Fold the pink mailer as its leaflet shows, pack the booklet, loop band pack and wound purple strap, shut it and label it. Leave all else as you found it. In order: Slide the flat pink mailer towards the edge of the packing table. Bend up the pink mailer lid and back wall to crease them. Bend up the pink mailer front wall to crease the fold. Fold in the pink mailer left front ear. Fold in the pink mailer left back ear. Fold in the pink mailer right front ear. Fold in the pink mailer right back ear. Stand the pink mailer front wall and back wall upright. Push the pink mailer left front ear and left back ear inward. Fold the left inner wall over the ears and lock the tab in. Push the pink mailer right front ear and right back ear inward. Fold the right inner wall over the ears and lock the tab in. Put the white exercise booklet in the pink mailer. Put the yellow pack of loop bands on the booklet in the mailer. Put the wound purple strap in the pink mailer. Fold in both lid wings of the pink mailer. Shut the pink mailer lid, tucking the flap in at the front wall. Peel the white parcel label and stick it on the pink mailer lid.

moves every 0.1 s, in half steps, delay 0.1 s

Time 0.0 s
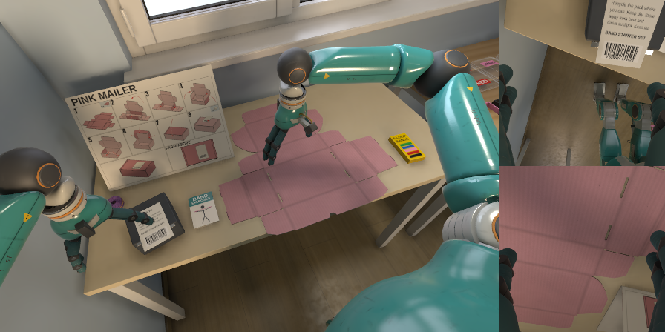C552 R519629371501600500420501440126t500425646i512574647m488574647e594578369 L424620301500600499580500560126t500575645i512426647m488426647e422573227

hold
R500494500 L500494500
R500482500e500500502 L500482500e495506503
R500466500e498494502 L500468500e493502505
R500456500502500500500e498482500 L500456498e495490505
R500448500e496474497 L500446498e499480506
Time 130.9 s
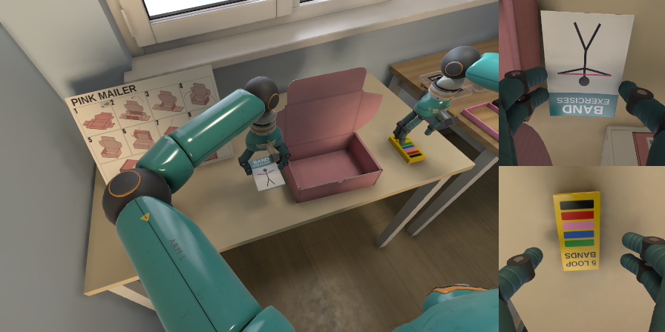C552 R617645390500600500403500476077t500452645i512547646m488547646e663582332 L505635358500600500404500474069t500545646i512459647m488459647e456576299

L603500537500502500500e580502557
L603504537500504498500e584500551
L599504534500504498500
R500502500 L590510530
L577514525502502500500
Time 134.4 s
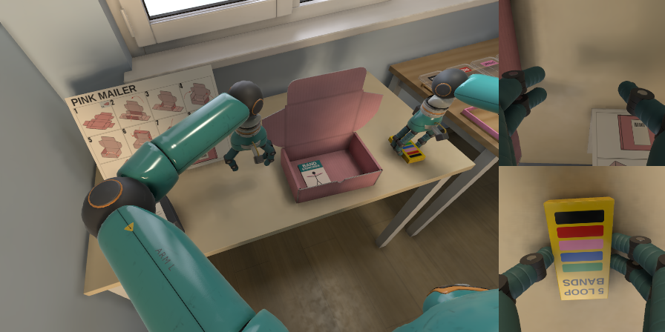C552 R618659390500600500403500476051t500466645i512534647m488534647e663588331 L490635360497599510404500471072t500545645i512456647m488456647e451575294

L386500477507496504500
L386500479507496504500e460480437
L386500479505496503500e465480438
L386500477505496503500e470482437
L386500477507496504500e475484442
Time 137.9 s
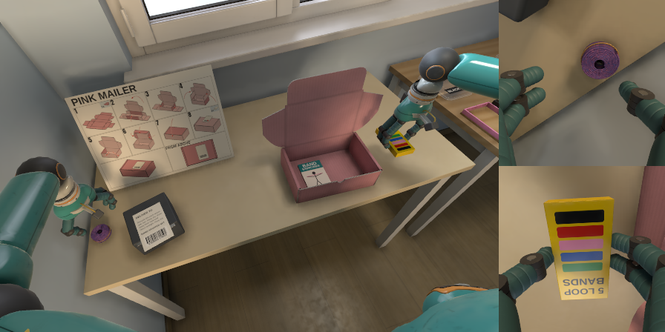C552 R596639381500600501403500476051t500466645i512534647m488534647e657581334 L388645326484598510456502410074t500546645i512455647m488455647e432569256

R396478471 L498498477495472493500
R391488472498502500500 L498498487496484497500
R389498474 L499500494
R387502475 L500502498500498500500
R389504476 L500500500
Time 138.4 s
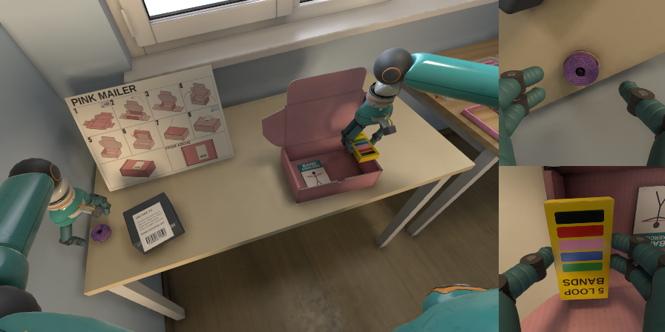C552 R568635374501600500403501477051t500466645i512534647m488534647e637580340 L388645321486599504473500404074t500546645i512455647m488455647e432568256

R392504477
R400510478
R416514481e423498489
R451512488
R482502496
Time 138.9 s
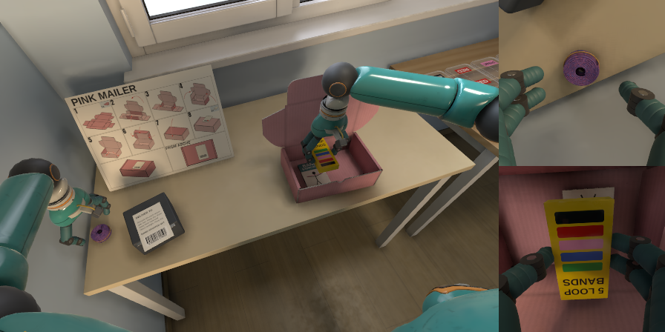C552 R541637368501600500403501477051t500466645i512534647m488534647e612581339 L388645321486599504474500404074t500546645i512455647m488455647e432568256

hold
hold
hold
hold
R502500500 L498500498
hold
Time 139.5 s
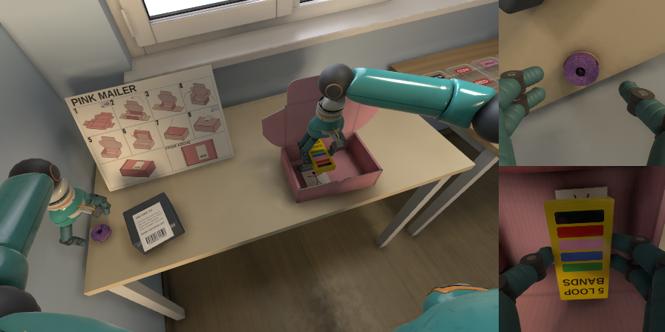C552 R541637368501600500403501477051t500466645i512534647m488534647e610581339 L388645321486599504474500404074t500546645i512455647m488455647e432568256

hold
Rm500491498
hold
hold
R500536502 L491528502
R500570502 L485556503498500500500t500496500i500504500m500504500
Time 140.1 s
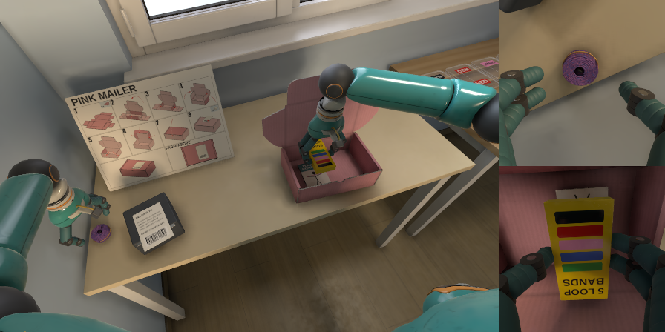C552 R541638368500600500403500477051t500466645i512534647m488533647e610581339 L387645321486599504474501404074t500546645i512455647m488455647e431568255

R500578502498502502500 L485564503t500488500i500512500m500512500
R498560502 L487550504t500488500m500512500
R500542500 L493532503t500488500i500512500m500512500
R500528500t500508499i500494499m500494499 L498520502t500488500i500512500m500512500
R500514500t500503500i500498500m500498500 L498510500t500488500i500512500m500512500
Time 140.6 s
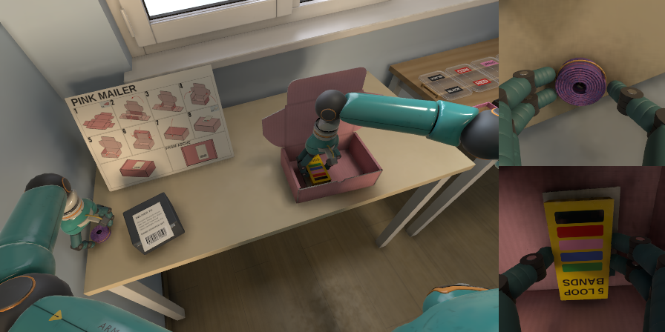C552 R541654368500600499403500477051t500466645i512534647m488533647e609590337 L384658322487599503474500404048t500532646i512468647m488468647e433577261

R500506500t500499500i500501500m500501500 Lt500499500i500502500m500501500
Rt500498500i500502500m500502500 Lt500495498i500504498m500503498
Rt500497500i500503500m500503500 Lt500491497i500507498m500506498
Rt500496500i500504500m500504500 Lt500489497i500508498m500507498
Rt500494500i500506500m500506500
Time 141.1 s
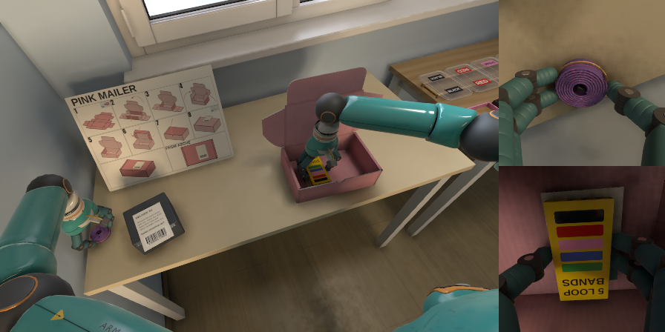C552 R541656368500600499403500477056t500462646i512536647m488536647e609591337 L384659322487599504474500404045t500531645i512469647m488470647e433577261

R498500500
Rt500497500 Lt500491498
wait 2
R500498500
R500494500
R500484500
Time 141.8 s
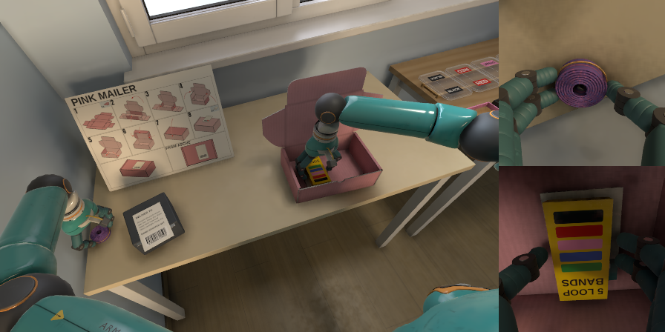C552 R541655368500600499403500477067t500457646i512541647m488541647e609591337 L384659322487599504474500404044t500531645i512469647m488470646e433577261

R500470500
R502450500
R506434501e512462511
R522428504e528458512
R542434504
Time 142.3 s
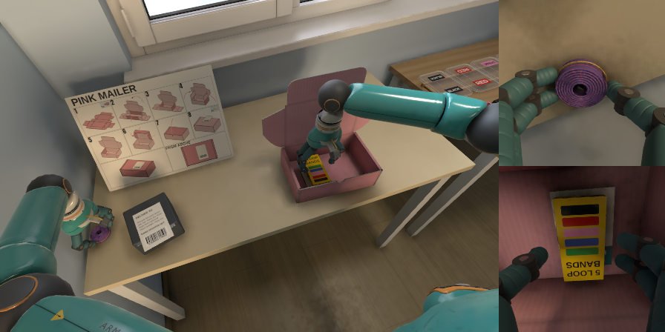C552 R542645368499600500403499478067t500457646i512541647m488541647e611585338 L384659322487599504474500404044t500531645i512469646m488470646e433577261

R567446509500500500500
R589464514
R603476516
R607482515
R609482516e596484490
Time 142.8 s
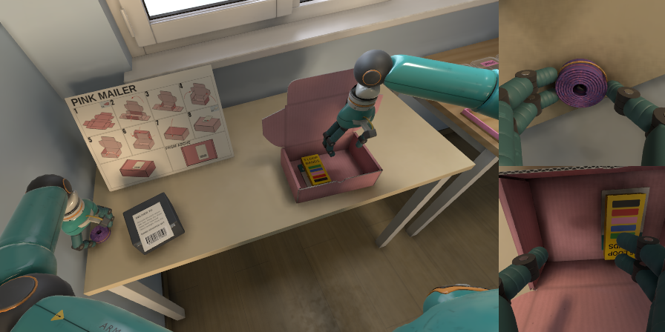C552 R561632371499600500403499478067t500457646i512541647m488541647e630580340 L384659322487599504474500404044t500531645i512469646m488470646e433577261

R611484516
R611484516500498498500
R611484516
R611482516
R603484514
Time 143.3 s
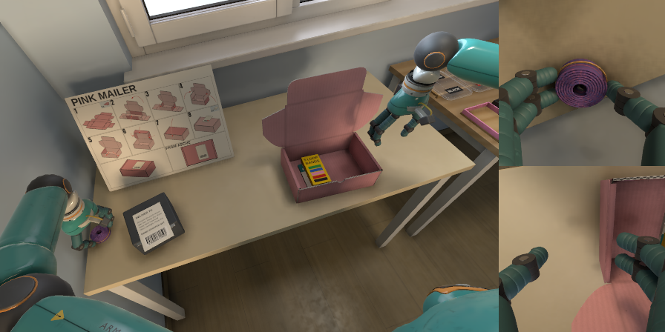C552 R591627375500600500403500477067t500457646i512541647m488541647e655576336 L384659322487599504474500404044t500531645i512469646m488470646e433577261

R564490509
R520496502
R500500500
hold
L500500500
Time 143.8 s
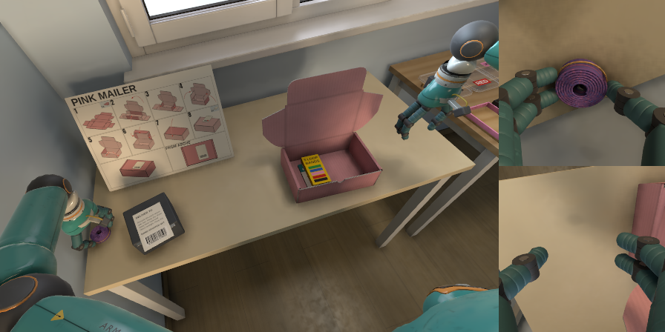C552 R606625377500600500403500477067t500457646i512541647m488541647e665574331 L384659322487599504474500404044t500531645i512469646m488470646e433577261

L500474500500504500500
L500442500500510500500
R500500500 L500416498500516500500e495452483
L504406499500522500500
L516410503500528500500
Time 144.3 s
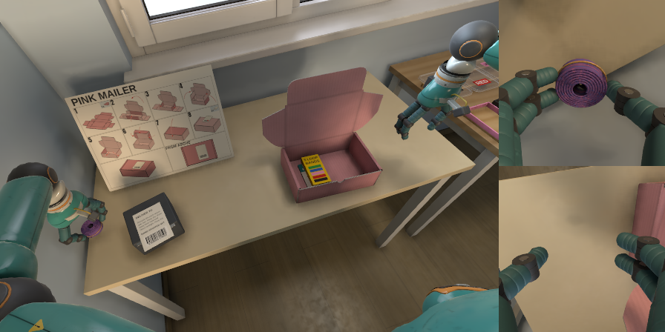C552 R606625377500600500403500477067t500457646i512541647m488541647e665574331 L384645322487599505465500406044t500531645i512469647m488470646e432571259

L531422508500532500500
L552442516500534500500
L573464521498534500500
L592484529498534500500
L604498531500534500500
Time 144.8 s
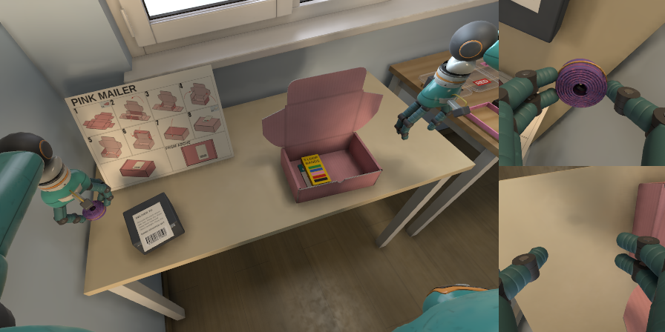C552 R606625377500600500403500477067t500457646i512541647m488541647e665574331 L398629326489599508438499421044t500531645i512469647m488470646e432562252

L610504532500534498500
L612504530500534498500
L612504532500534498500
L610504532500534500500e504504523
L612504532500534500500e506506534
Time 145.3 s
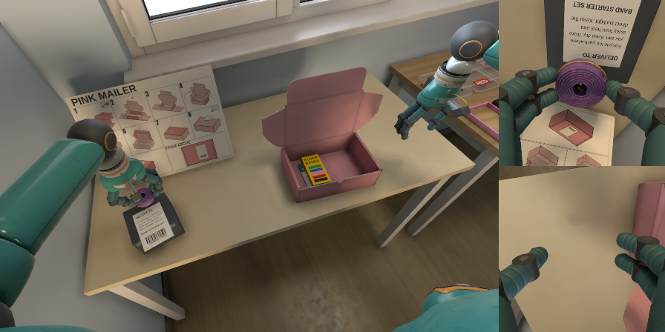C552 R606625377500600500403500477067t500457646i512541647m488541647e665574331 L428630334492599512417500445044t500531645i512469647m488470646e432561252

L612504532500534500500e507512538
Re502494498 L610506532498534498500e505518546
L610504532500534498500
L610502532500534498500
L610506530500534500500
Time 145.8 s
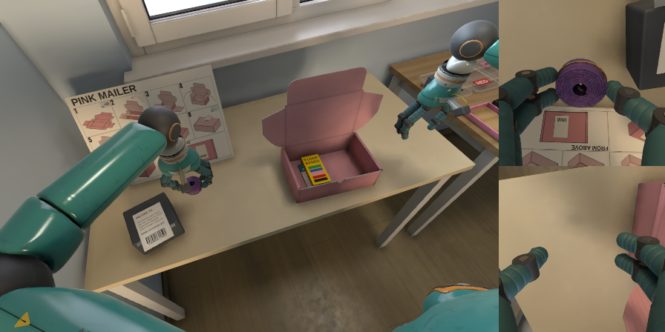C552 R606625377500600500403500477067t500457646i512541647m488541647e665573331 L458631342496599513403500474044t500531645i512469647m488470646e434565263

L612504532500534500500
L612502532500534498500e531522569
L610502532500534500500e537516571
L610504532500534500500e541516569
L610502532500534498500
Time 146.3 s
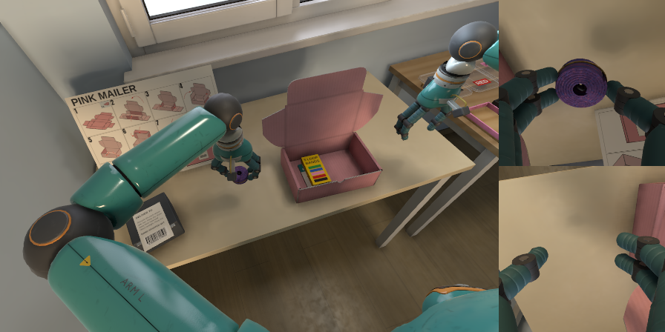C552 R606625377500600500403500477067t500457646i512541647m488541647e665574331 L488632351501599514400500506044t500531645i512469647m488470646e441571281

L610506530500532500500
L610502532502532500500
L612502532500534500500
L610504532500534500500
L610504532500534498500e578506558
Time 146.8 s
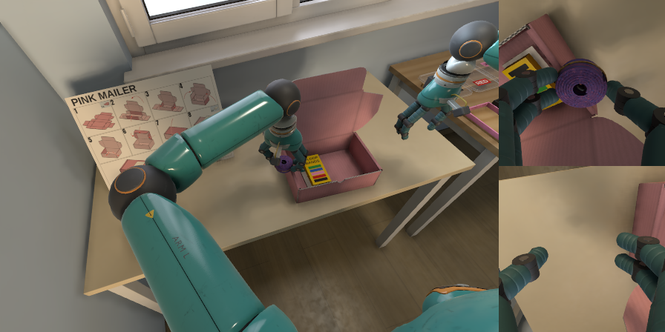C552 R606625377500600500403500477067t500457646i512541647m488541647e665574331 L518633360505599512407500537044t500531645i512469647m488470646e457576300

L610504532500534498500
L610502532502534500500
L608504530502534500500
L604506529502532500500
L597512527500528500500
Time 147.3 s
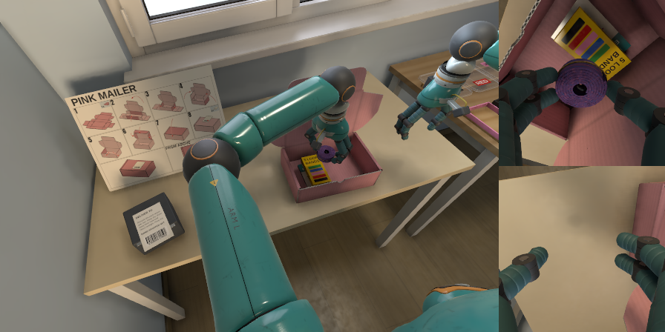C552 R606625377500600500403500477067t500457646i512541647m488541647e665574331 L548634368509599510424500565044t500531645i512469647m488470646e481578315

L583514525500524500500
L548510514502516498500
L515504505502506498500
hold
hold
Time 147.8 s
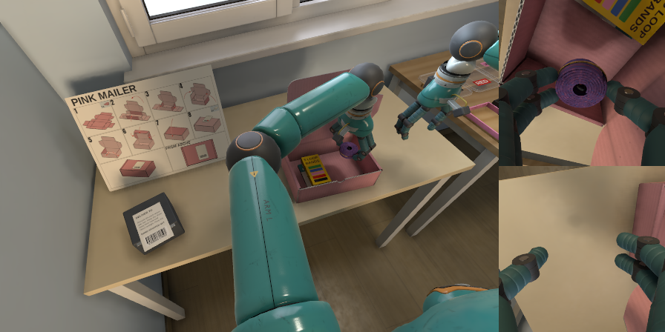C552 R606625377500600500403500477067t500457646i512541647m488541647e665574331 L562637372511599509434500575044t500531645i512469647m488470646e498580319

R490486508504474501500t500504500i500496500m500496500 L499536504e504512501
R478470516508448502500t500512500i500488500m500488500 L500572508e512530500
R473462521510438502500t500512500m500488500 L500584508500500502500
R474462519508438502500t500512500i500488500m500488500 L499572506
R476462518508436502500t500502500i500498500m500498500 L500556502
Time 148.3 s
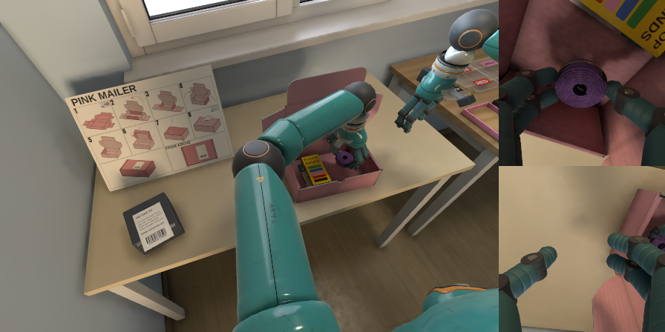C552 R601619381498600504417501444046t500468646i512531647m488531647e662572333 L562650373510599509434500575044t500531645i512469647m488470646e500585319

R474464517510436502500t500506499i500495499m500496499 L500538500t500493498i500506499m500505499
R474464519510438502500t500502500i500498500m500498500 L500522500t500498500i500502500m500502500
R476464520508438502500t500505499i500496499m500496499 L500510500t500501500i500499500m500499500
R476464520508436502500t500502500i500497500m500497500e480480506 Lt500502500i500498500m500498500
R473468521510438502500t500502500m500499500 L500498500t500503500i500496500m500496500
